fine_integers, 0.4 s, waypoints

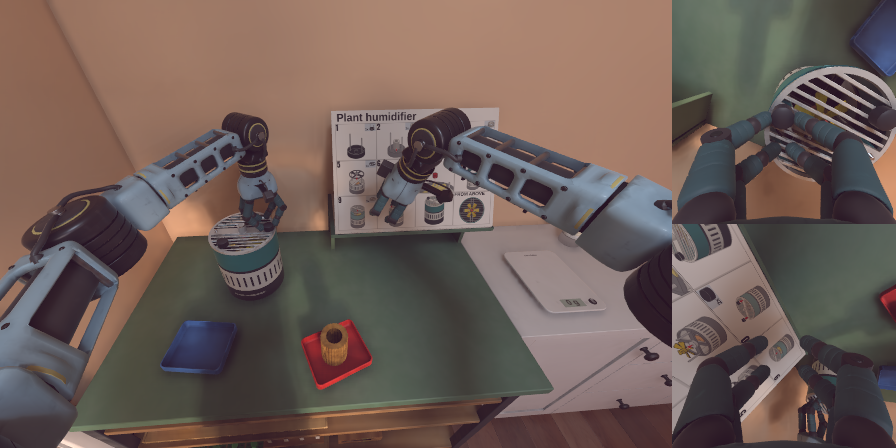R 633 55 1085, 37 31 -88, -93 14 -34, 32, tips 19 -24 131, 19 24 131, -19 24 131, -19 -24 131. L 589 341 1016, 0 0 -100, -74 68 0, 19, tips 19 16 130, 19 -19 131, -19 -11 128, -19 9 128. Base. Head 16 39. Camera 138 25 1424, 75 22 -63, 28 -96 0
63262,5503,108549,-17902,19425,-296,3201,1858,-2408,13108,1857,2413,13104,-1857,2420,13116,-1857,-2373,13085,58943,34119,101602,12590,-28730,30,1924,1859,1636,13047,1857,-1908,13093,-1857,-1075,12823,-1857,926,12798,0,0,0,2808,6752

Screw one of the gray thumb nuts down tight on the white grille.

63173,5468,108512,-17866,19388,-240,3203,1858,-2412,13105,1857,2418,13099,-1857,2343,13066,-1857,-2334,13060,59468,33021,101602,3252,-31253,43,424,1859,636,12747,1857,-177,12432,-1857,-275,12523,-1857,192,12493,1,-2,-6,2806,6752
